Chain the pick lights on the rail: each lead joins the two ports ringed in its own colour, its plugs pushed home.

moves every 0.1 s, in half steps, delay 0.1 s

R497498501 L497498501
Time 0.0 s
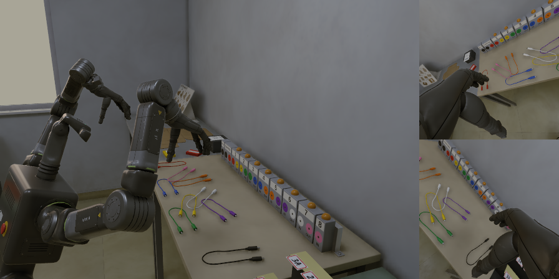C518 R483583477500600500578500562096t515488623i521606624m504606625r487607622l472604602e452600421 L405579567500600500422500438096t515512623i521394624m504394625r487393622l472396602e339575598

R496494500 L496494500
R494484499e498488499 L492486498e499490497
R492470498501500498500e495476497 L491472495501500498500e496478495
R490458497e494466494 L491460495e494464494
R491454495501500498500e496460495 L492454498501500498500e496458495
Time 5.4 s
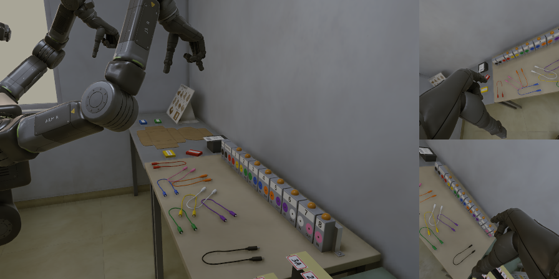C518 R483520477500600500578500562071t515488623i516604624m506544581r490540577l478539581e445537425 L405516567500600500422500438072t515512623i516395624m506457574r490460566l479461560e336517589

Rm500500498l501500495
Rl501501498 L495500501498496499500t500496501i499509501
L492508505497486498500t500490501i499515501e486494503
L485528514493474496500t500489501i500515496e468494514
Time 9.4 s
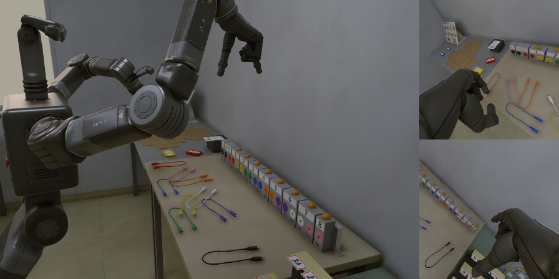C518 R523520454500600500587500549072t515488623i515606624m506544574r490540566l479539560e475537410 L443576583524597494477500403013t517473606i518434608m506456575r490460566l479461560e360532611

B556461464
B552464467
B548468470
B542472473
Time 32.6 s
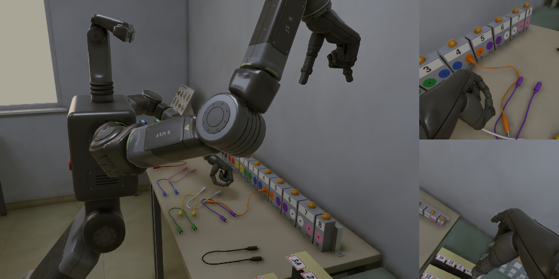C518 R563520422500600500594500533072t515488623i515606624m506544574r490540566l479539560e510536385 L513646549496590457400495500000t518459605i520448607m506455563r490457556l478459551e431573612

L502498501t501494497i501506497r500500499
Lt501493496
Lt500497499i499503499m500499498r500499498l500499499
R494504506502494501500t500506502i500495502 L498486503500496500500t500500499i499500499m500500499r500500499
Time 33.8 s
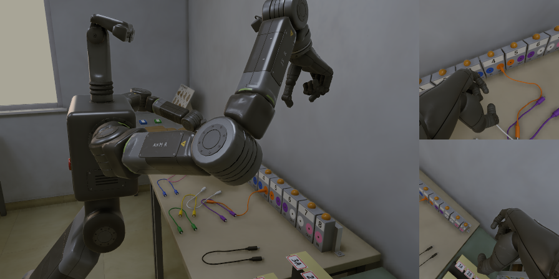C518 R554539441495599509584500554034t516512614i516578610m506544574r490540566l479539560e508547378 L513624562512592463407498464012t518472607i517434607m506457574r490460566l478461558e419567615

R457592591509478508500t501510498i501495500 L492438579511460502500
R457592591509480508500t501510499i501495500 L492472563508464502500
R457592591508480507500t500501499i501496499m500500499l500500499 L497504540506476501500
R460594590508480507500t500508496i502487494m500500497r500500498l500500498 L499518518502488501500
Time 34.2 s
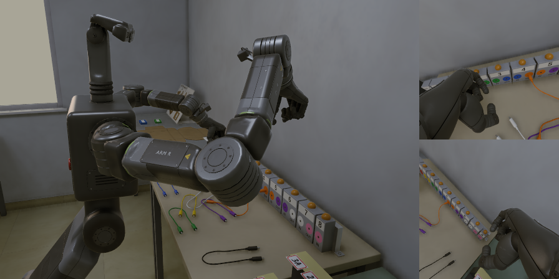C518 R545557459488598513575500566017t517525607i517569608m506544574r490540566l479539560e509556378 L512611578519594473419500441012t518472607i517434607m506457574r490460566l478461560e413564616

R460594590508480507500t500498500i500498500m500500501r499500500l500499500
R458594589508480507500t500501501i499502502m500500501
R458594589506482506500t500504499i500497500m500500501r500501500l500500499
R458594589506482506500t502515494i503486493m500500497r500500497l501500498e525538540 L498498499
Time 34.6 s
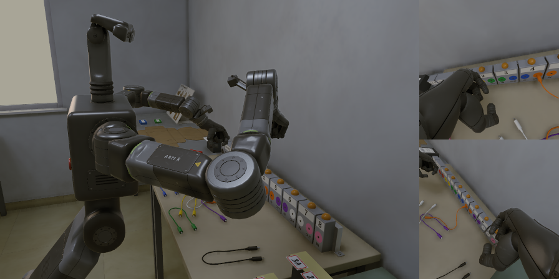C518 R537576476482597515566500575012t517527606i518564607m506543574r490540566l479539560e513564382 L512614580520595475423500437012t518472607i517434607m506457574r490460566l478461560e413564616

R459594587506482506500t500499501i499503501m500500501r500500501l500500501
R459594587508480507500i498508503m500500501r500500501l500500501
R458596589507480509500i498510504
R459596587505482508500t500497501
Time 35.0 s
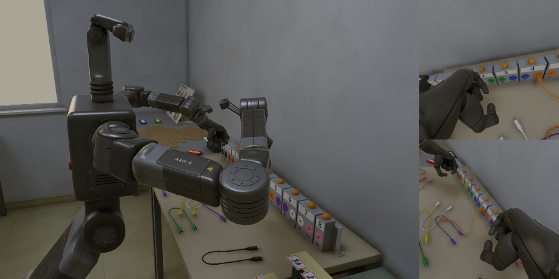C518 R529594494476596516555500583007t517531606i518563607m506543574r490540566l479539559e518572391 L511614580520595475423500437012t518472607i517434607m506457574r490460566l478461560e413564616

R459596587505482508500
R459596587505482508500
R460596586505482508500
R461598584505482508500e503556576
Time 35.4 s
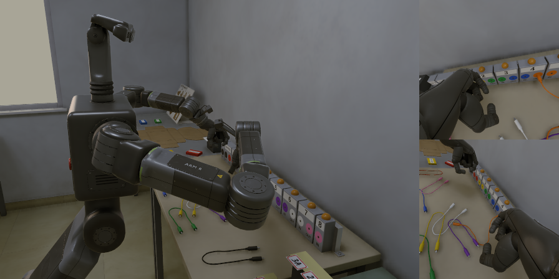C518 R521613511468594515544501590012t517528607i518566608m506543574r490540566l479539559e521584405 L512614580520595475423500437012t518472607i517434607m506457574r490460566l478461560e413564616

R461600584505480508500 Le503492499
R462600582505480508500
R462602582505480508500
R467596574505480508500
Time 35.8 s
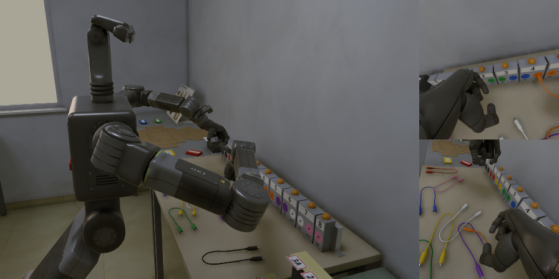C518 R513633528461591512532501595012t517528607i518566608m506543574r490540566l479539559e521595421 L512614580520595475423500437012t518472607i517434607m506457574r490460566l478461560e413563616

R471590564504480509500
R478574545503486507500
R485558528502492504500
R493536512
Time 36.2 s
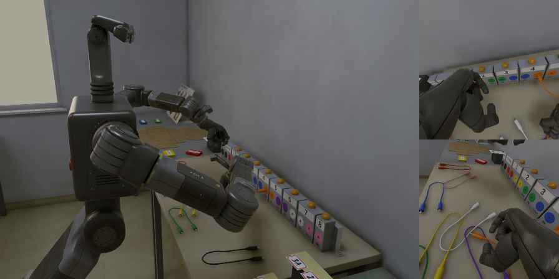C518 R507651541454588509519501598012t517528607i518566608m506543574r490540566l479539559e516606435 L511614581520595475423500437012t518472607i517434607m506457574r490460566l478461560e413563616

R498516503
L499498497
hold
hold
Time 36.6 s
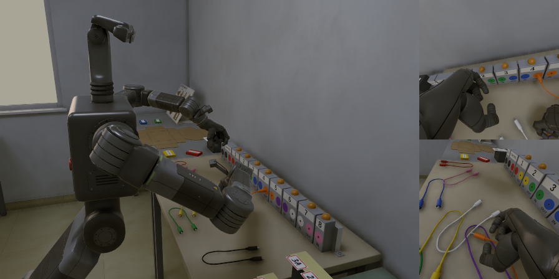C518 R506656543454588508518500598012t517528607i518566608m506543574r490540566l479539559e514608438 L512614580520595475423500437012t518472607i517434607m506457574r490460566l478461560e413563616

hold
hold
R500496496 L499496495
R499494495
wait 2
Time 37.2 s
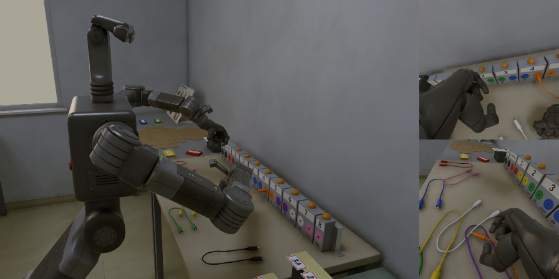C518 R506655543454588509518500598012t517528607i518566608m506543574r490540566l479539559e514608437 L512614580520595475423500437012t518472607i517434607m506457574r490460566l478461560e414563616

L499498497
hold
R500502500t500503500i500497500
R497514510t500504498i500496498
R496528519t501514494i502487494m500500498r500500498l500500498
R495536520t500502499i500497499m500501500r500500501l501500500
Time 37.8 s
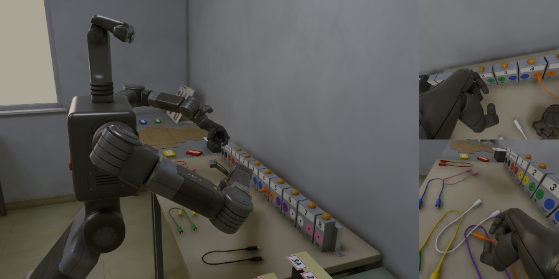C518 R506657544454588509518500598007t517531605i518563607m506543574r490540566l479539559e514608438 L512614580520595475423500437012t518472607i517434607m506457574r490460566l478461560e414563616

R496534514t502509496i502491496m500500498r500500499l501500499
R499526506t500494503i499505503m500500501r500500501l500500501e493504515
R499518502i499505503l500500501
Rt498492505m500500502
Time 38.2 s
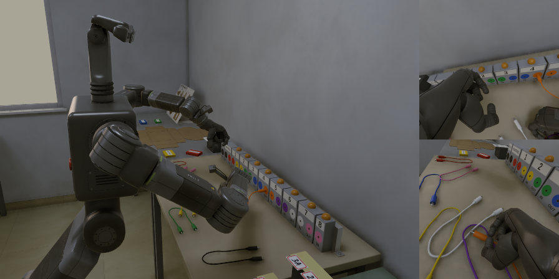C518 R506663547454588509518500598000t519537602i519558606m506543573r490540565l479539559e512611442 L512614580520595475423500437012t518472607i517434607m506457574r490460566l478461560e414563615

R498510496498500499500t498493504
Rt499496503
hold
Rt499497502
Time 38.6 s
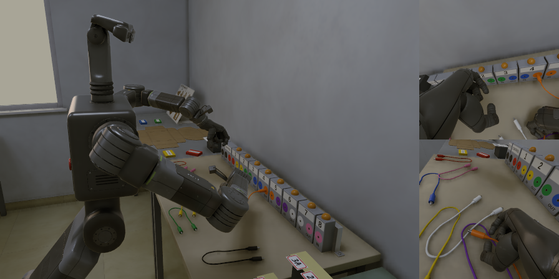C518 R506663547454588509518500598006t518532606i518561607m506543574r490540566l479539559e512610443 L512614580520595475423500437012t518472607i517434607m506457574r490460566l478461560e414563615

R496504495t500503501i500496501
hold
Ri500496501
Rt500503500i501495500
Ri501495500
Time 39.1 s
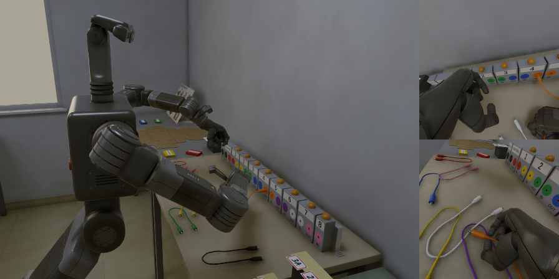C518 R506663547454588509518500598001t518534606i518558608m506543574r490540566l479539559e512610443 L512614580520595475423500437012t518472607i517434607m506457574r490460566l478461560e414563615

Rt499503500i500495500
Rt499500501i500496500
Rt499501499i500498499m500500499
Rt500505497i501495497m500500497r500500497l500501498
